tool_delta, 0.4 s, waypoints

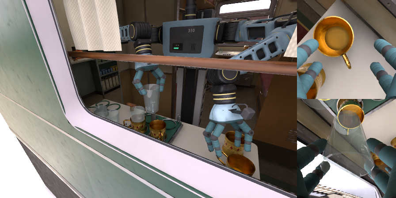R 0 201 487, 14 92 -36, 93 0 36, 49, tips 19 -32 130, 19 33 131, -19 34 131, -19 -32 131. L 225 321 307, 7 91 -40, -99 0 -16, 73, tips 19 44 131, 19 -45 131, -19 -45 131, -19 44 131. Base. Camera 1154, -2 44 90, 100 5 0

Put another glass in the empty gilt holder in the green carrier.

R492512557496500488485t500516496i500475493m500475494r500524493 L526476520498504504499t500501500i500500500m500500500r500500500 B500500500
